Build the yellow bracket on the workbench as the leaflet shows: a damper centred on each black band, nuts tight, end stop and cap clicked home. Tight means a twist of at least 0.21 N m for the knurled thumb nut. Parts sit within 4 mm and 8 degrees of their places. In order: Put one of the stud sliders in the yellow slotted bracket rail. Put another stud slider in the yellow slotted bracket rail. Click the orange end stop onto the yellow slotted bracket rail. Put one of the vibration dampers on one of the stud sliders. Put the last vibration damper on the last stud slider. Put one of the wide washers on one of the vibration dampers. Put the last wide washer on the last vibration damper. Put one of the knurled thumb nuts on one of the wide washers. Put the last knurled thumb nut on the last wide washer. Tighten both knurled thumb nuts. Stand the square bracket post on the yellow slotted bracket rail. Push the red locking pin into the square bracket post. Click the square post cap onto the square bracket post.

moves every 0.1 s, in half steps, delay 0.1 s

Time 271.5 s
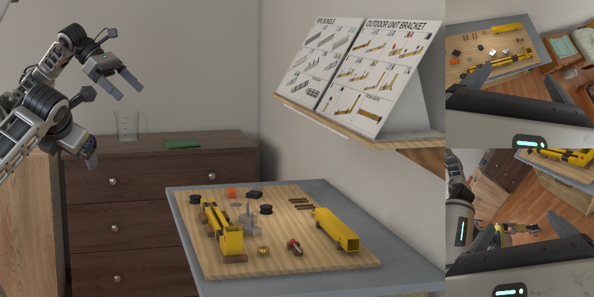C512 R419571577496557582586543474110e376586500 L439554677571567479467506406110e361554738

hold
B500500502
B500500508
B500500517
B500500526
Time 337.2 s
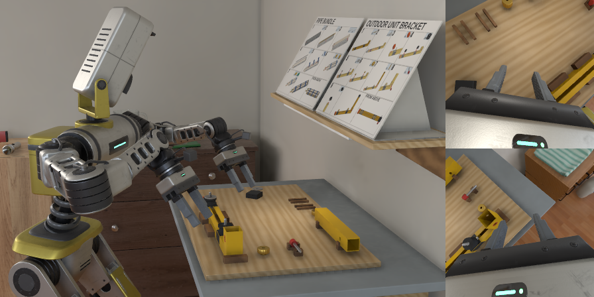C512 R486623619555580475458501409056e430588566 L519637741546581465440500420054e446610810

L521510615503472499500
L521510615501472498500e454530490
L520510612501472498503
L519510609501472498500
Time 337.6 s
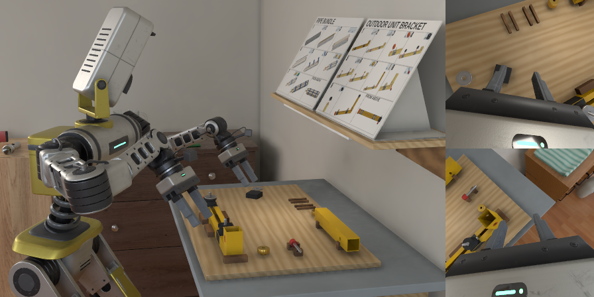C512 R486623619555580475458501409056e430588566 L523639765553581475457500410054e434622807

L519510609500474500500
L518508607498474499500
L515506592499476497500
L513506569501482498500
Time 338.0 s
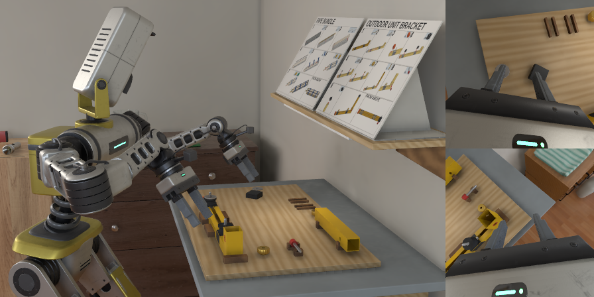C512 R486623619555580475458501409056e430588566 L527641788558580485476499403057e429625805

L508504545503488499500
L504500520
L500500504500498500500
L500500500
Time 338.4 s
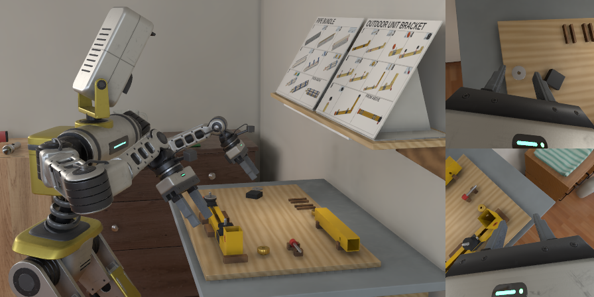C512 R486623619555580475458501409056e430588566 L528642796559580490483500402057e429626805

hold
hold
L506520496
L513538495
L516544494
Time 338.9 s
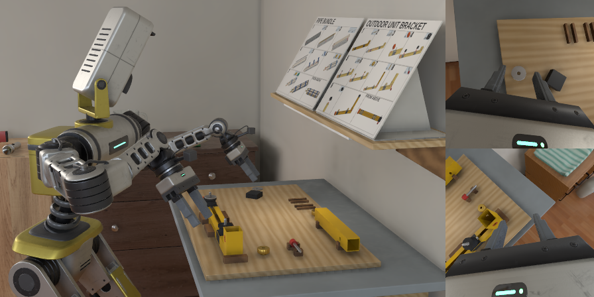C512 R486623619555580475458501409056e430588566 L529645796559580490483500401057e429626805

L513536495
L508524497499500502500
L503512499
L500504500
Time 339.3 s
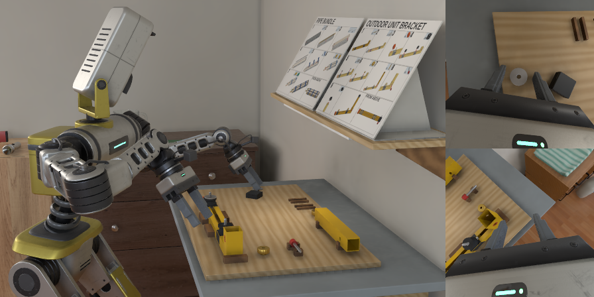C512 R486623619555580475458501409056e430588566 L532652795559580489483500401057e430627804

hold
hold
L500500500500500500460
L500500500500500500460
L500500500500500500460
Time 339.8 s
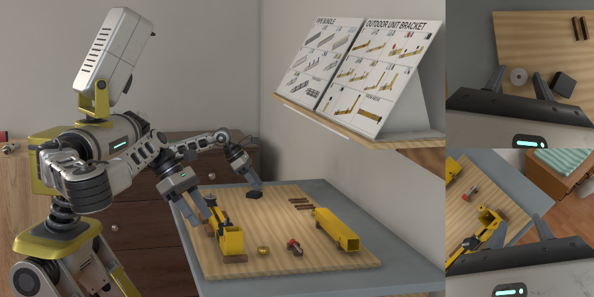C512 R486623619555580475458501409056e430588566 L531652795559580489483500402055e430627804

L500500500500500500490
L500500500500500500490
L500500500500500500490
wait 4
L498482490500504500500
L494464473500506500500
